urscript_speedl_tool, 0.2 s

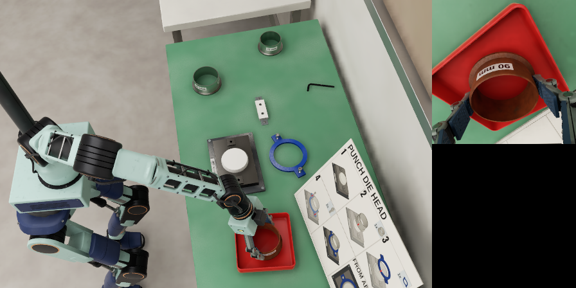R 30 1404 538, 32 94 -11, 33 0 95, 95. Base. Camera 1446, -7 85 53, 100 8 0

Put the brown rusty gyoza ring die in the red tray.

speedl(in_tool([0.014, 0.001, 0.030, 0.00, 0.00, 0.00]), a=5)
rq_move(107)
set_base([0.000, 0.000, 0.00])
